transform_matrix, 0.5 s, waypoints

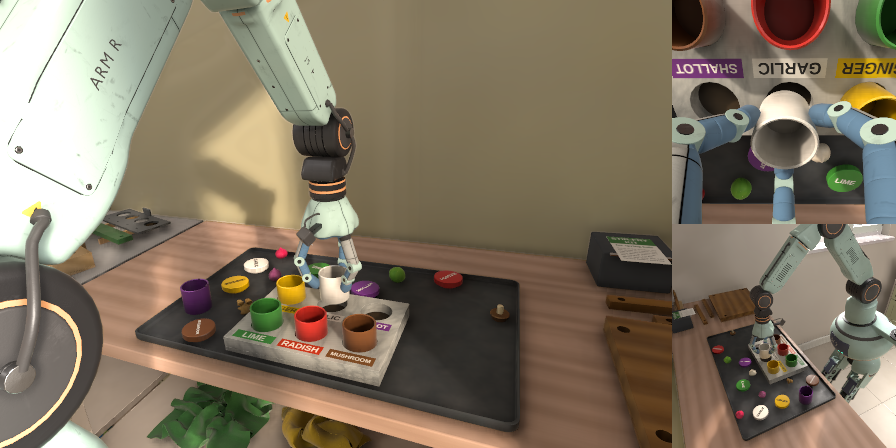R 469 -28 923, 1 -1 -100, 50 87 0, 46, tips 0 -30 146, 27 16 146, -27 16 147. Base. Camera -128 -295 1267, 86 37 -35, 38 -92 -5
matrix: -0.865 0.502 0.009 0.469 0.502 0.865 -0.007 -0.028 -0.011 -0.001 -1.000 0.923; gripper: 0.046; thumb: 0.000 -0.030 0.146; index: 0.027 0.016 0.146; middle: -0.027 0.016 0.147
base: 0.000 0.000 0.000

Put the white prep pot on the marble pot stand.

matrix: -0.865 0.502 0.005 0.466 0.502 0.865 -0.001 -0.023 -0.005 0.001 -1.000 0.915; gripper: 0.031; thumb: 0.000 -0.022 0.144; index: 0.016 0.010 0.143; middle: -0.016 0.009 0.143
